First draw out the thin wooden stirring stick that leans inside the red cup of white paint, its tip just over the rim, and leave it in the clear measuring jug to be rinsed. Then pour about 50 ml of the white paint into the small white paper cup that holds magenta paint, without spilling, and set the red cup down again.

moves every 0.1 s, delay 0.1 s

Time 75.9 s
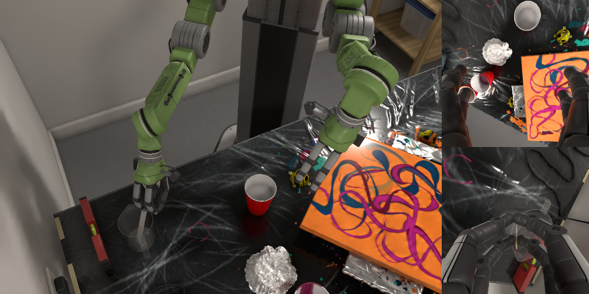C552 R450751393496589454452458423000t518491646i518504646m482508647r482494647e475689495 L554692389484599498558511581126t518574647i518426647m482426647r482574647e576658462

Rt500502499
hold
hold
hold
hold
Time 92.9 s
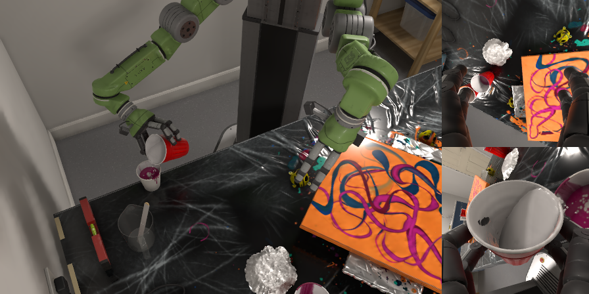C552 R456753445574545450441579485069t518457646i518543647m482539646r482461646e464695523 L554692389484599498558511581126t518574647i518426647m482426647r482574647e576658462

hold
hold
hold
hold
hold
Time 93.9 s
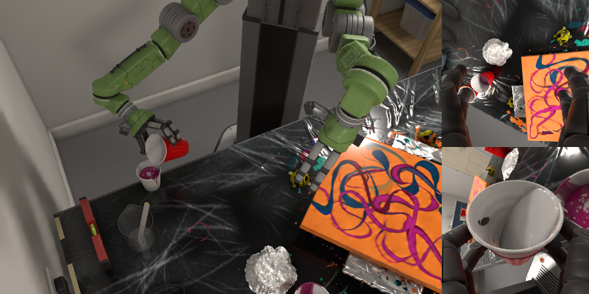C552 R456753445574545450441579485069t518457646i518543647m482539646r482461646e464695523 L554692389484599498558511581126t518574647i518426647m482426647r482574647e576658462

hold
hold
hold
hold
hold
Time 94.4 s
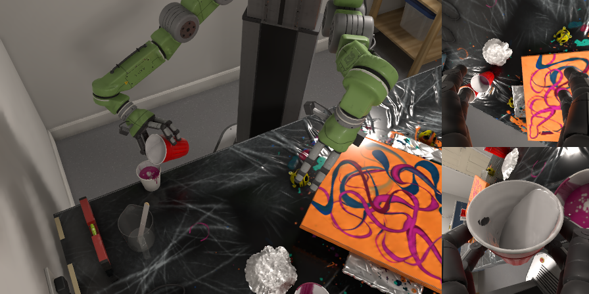C552 R456753445574545450441579485069t518457646i518543647m482539646r482461646e464695523 L554692389484599498558511581126t518574647i518426647m482426647r482574647e576658462

hold
hold
hold
hold
hold
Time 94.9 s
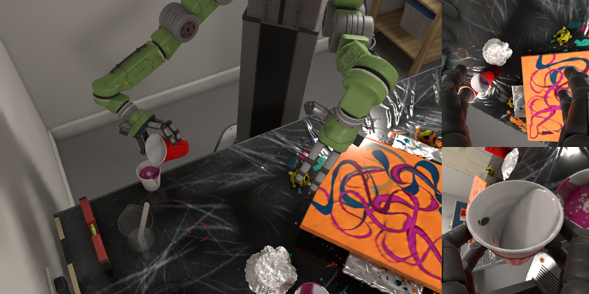C552 R456753445574545450441579485069t518457646i518543647m482539646r482461646e464695523 L554692389484599498558511581126t518574647i518426647m482426647r482574647e576658462

R501501502495500506500
R502504503490499512500
R502504503488499513500
R502504502489500513500
R502504502490500511500
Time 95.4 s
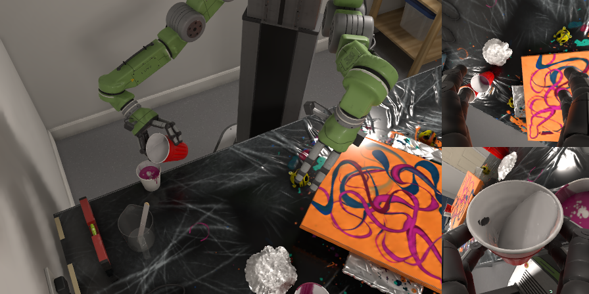C552 R456755446567549444429566474069t518457646i518543647m482539646r482461646e469697527 L554692389484599498558511581126t518574647i518426647m482426647r482574647e576658462

R502503502491500509500
R501502502495500506500
hold
hold
hold
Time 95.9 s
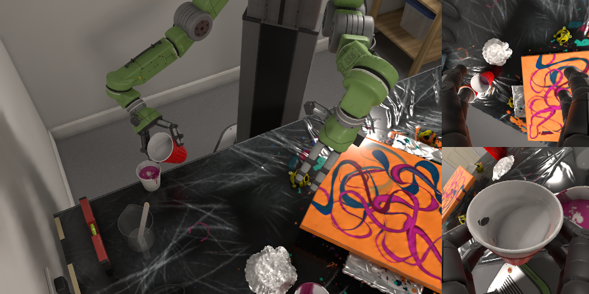C552 R457757446561551439422554468069t518457646i518543647m482539646r482461646e474700532 L554692389484599498558511581126t518574647i518426647m482426647r482574647e576658462

hold
hold
hold
hold
hold
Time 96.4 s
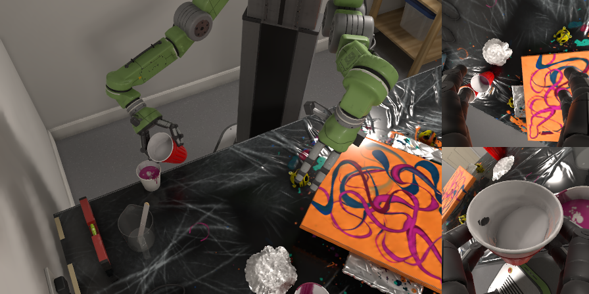C552 R457757446561551439422554468069t518457646i518543647m482539646r482461646e474700532 L554692389484599498558511581126t518574647i518426647m482426647r482574647e576658462

hold
hold
hold
hold
hold
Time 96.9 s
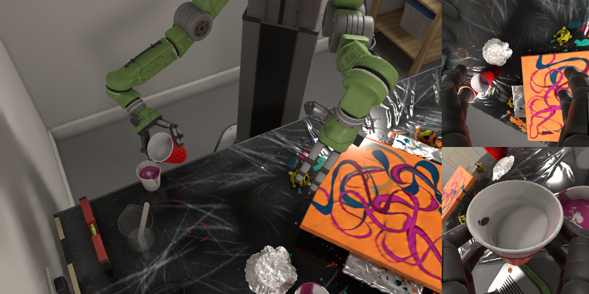C552 R457757446561551439422554468069t518457646i518543647m482539646r482461646e474700532 L554692389484599498558511581126t518574647i518426647m482426647r482574647e576658462

hold
hold
hold
hold
hold
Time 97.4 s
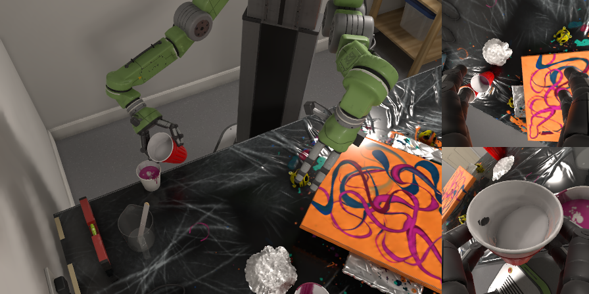C552 R457757446561551439422554468069t518457646i518543647m482539646r482461646e474700532 L554692389484599498558511581126t518574647i518426647m482426647r482574647e576658462

hold
hold
hold
R504500503497500504500
R507502506493500508500
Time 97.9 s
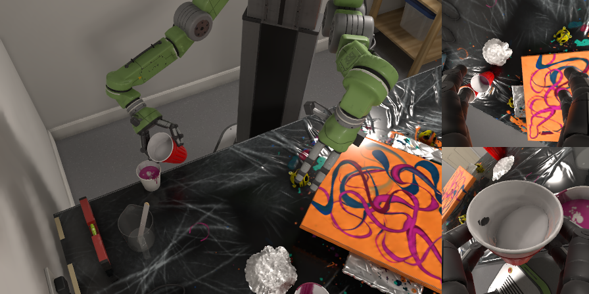C552 R457757446561551439422553467069t518457646i518543647m482539646r482461646e474700532 L554692389484599498558511581126t518574647i518426647m482426647r482574647e576658462

R510503509491501510500
R513503509490500511500
R521503503489499511500
R529503494490497510500
R537501485492495507500
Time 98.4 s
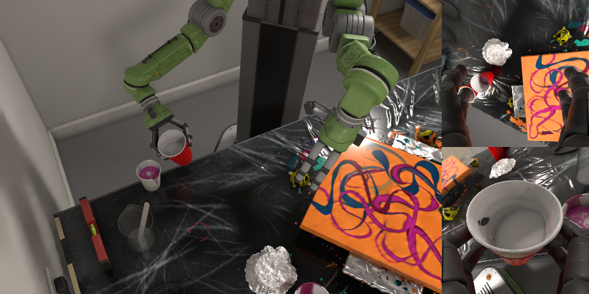C552 R465759448551550430414531459069t518457646i518542647m482539646r482461646e485702541 L554692389484599498558511581126t518574647i518426647m482426647r482574647e576658462

R541499478494494504500
R543499475495493503500
R544498474495493503500
R544498475495493503500
R544498475495493503500
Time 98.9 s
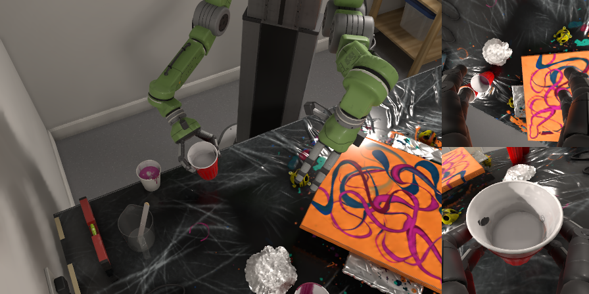C552 R488759435555548432418518446069t518457646i518542647m482539646r482461646e489704543 L554692389484599498558511581126t518574647i518426647m482426647r482574647e575658462

R543497475495493504500
R543498475495493504500
R543498474495493503500
R543498474495493503500
R542499476496493503500
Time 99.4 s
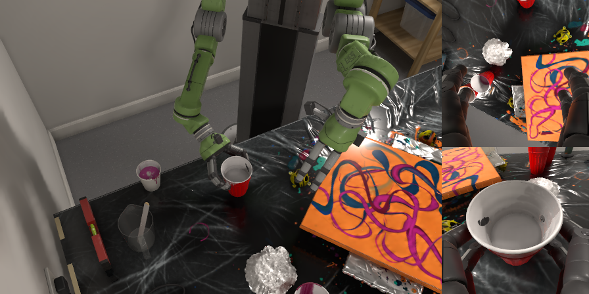C552 R511759421561546435424507435069t518457646i518542647m482539646r482461646e488706535 L554692389484599498558511581126t518574647i518426647m482426647r482574647e576658462

R539501478496494503500
R526510485497496502500
R512520493499498501500
R504520499
R501514501
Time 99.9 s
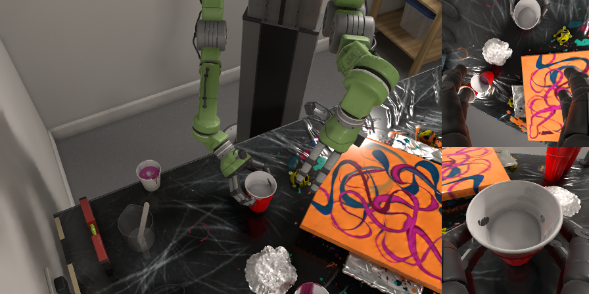C552 R526765413564545438430501429069t518457646i518542647m482539646r482461646e489707524 L555692389484599498558511581126t518574647i518426647m482426647r482574647e576658462

R500508501
hold
hold
hold
hold
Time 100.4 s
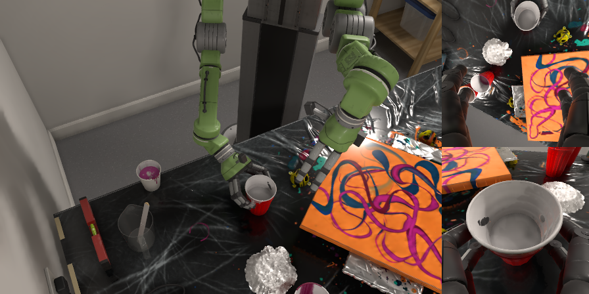C552 R526769413564545438430501429069t518457646i518542647m482539646r482461646e489708522 L554692389484599498558511581126t518574647i518426647m482426647r482574647e576658462

hold
hold
hold
hold
hold
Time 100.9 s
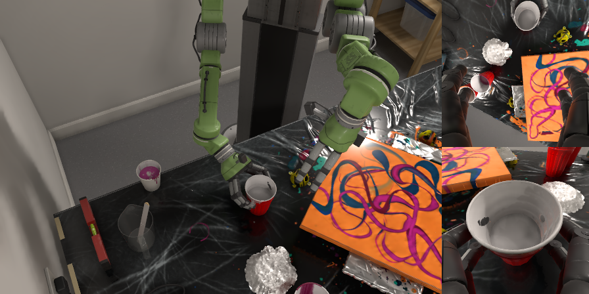C552 R526769413564545438430501429069t518457646i518542647m482539646r482461646e489708522 L554692389484599498558511581126t518574647i518426647m482426647r482574647e576658462

Ri500491499m500491499r500509499
Rt500502500i500496500m500496500r500504500
Rt500499500i500501500m500501500r500499500
Ri500501500r500499500
Rt500498500i500502500m500502500r500498500
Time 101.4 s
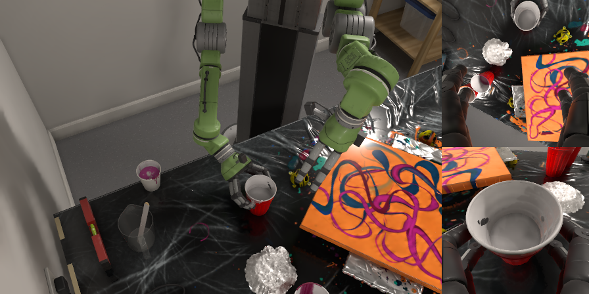C552 R526769413564545438430501429072t518456646i518544647m482541647r482459647e489708522 L554692389484599498558511581126t518574647i518426647m482426647r482574647e576658462

Rt500498500i500502500m500502500r500498500
Rt500495500i500504500m500505500r500495500
Rt500490500i500511500m500512500r500488500
Rt500486500i500514500m500516500r500484500
Rt500486500i500517500m500519500r500482500
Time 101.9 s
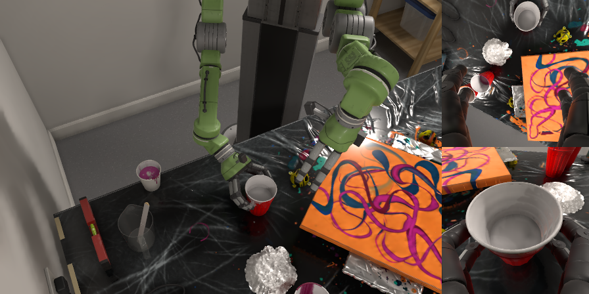C552 R526768413564545438430501429087t518448646i518551647m482548647r482451647e489708522 L554692389484599498558511581126t518574647i518426647m482426647r482574647e576658462

Rt500486501i500516500m500517500r500483500
Rt500494501i500510500
Rt500495500
hold
hold
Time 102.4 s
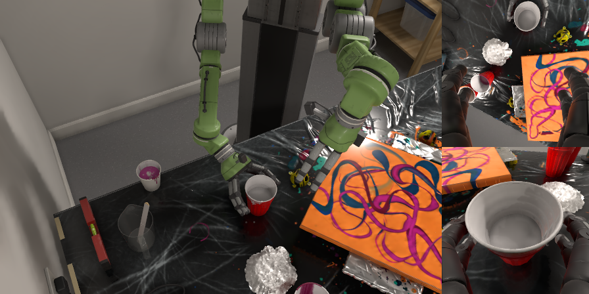C552 R526768413564545438430501429120t518433647i518569647m482568647r482431647e489708522 L554692389484599498558511581126t518574647i518426647m482426647r482574647e576658462

hold
hold
hold
hold
hold
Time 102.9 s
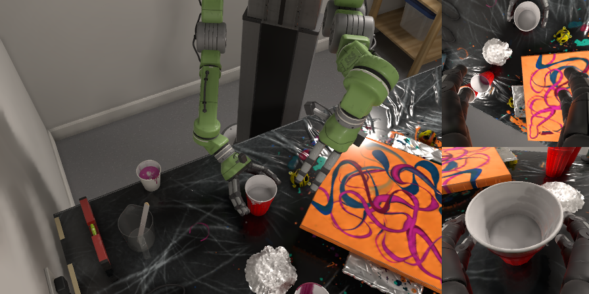C552 R526768413564545438430501429121t518431647i518569647m482568647r482431647e489708522 L554692389484599498558511581126t518574647i518426647m482426647r482574647e576658462

R499499502
R495495506
R490491511
R485486516
R480481520
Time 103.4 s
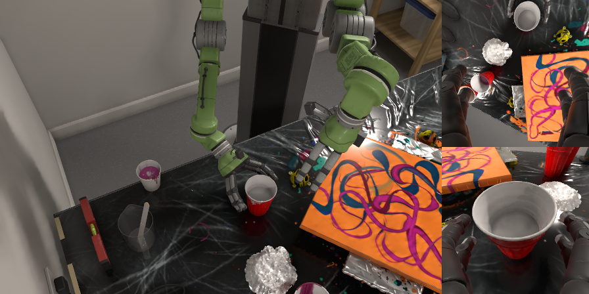C552 R523766416564545438430501429121t518431647i518569647m482568647r482431647e489708525 L555692389484599498558511581126t518574647i518426647m482426647r482574647e576658462

R478475523
R477468524
R479464522
R483464518
R487467513
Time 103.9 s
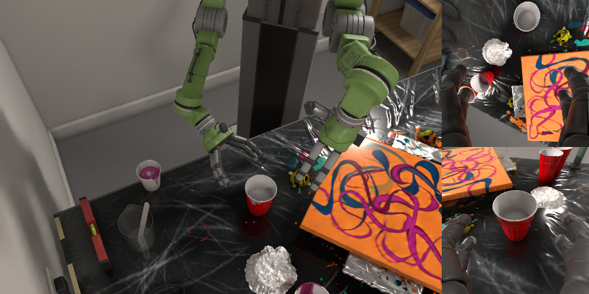C552 R511750427563545437429501429121t518431647i518569647m482568647r482431647e489705539 L554692389484599498558511581126t518574647i518426647m482426647r482574647e576658462

R490472510
R494483507
hold
R500498501
hold
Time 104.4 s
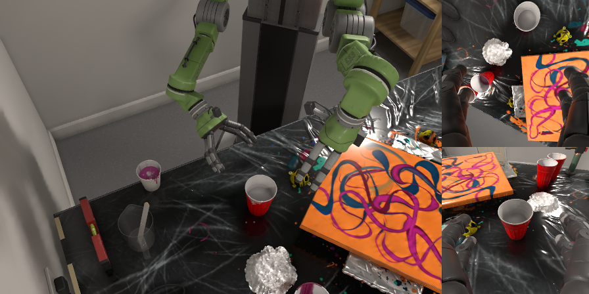C552 R508741431564545437430501429121t518431647i518569647m482568647r482431647e490702543 L554692389484599498558511581126t518574647i518426647m482426647r482574647e576658462

hold
hold
hold
hold
hold
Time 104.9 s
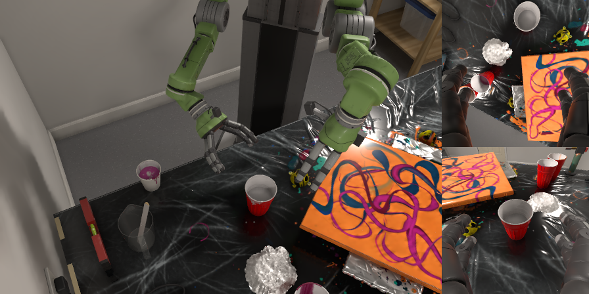C552 R508740431564545438430501429121t518431647i518569647m482568647r482431647e490702543 L554692389484599498558511581126t518574647i518426647m482426647r482574647e576658462

hold
hold
hold
hold
hold
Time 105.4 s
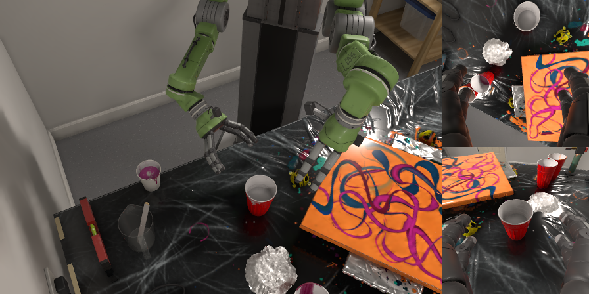C552 R508740431564545438430501429121t518431647i518569647m482568647r482431647e490702543 L554692389484599498558511581126t518574647i518426647m482426647r482574647e576658462

hold
hold
hold
hold
hold
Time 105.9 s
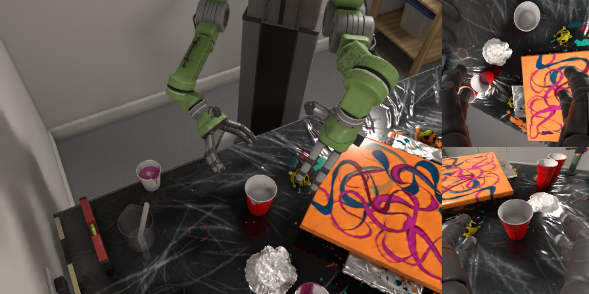C552 R508740431564545438430501429121t518431647i518569647m482568647r482431647e490702543 L554692389484599498558511581126t518574647i518426647m482426647r482574647e576658462

hold
hold
hold
hold
hold
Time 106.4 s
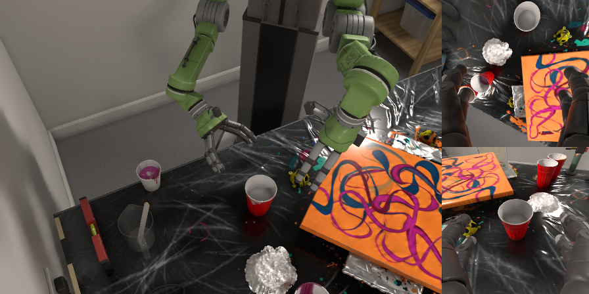C552 R508740431564545438430501429121t518431647i518569647m482568647r482431647e490702543 L554692389484599498558511581126t518574647i518426647m482426647r482574647e576658462

hold
hold
hold
hold
hold
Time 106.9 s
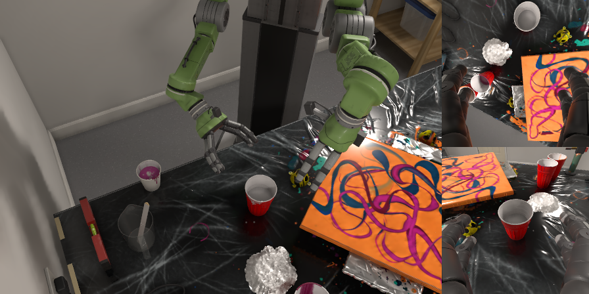C552 R508740431564545438430501429121t518431647i518569647m482568647r482431647e490702543 L554692389484599498558511581126t518574647i518426647m482426647r482574647e576658462

done
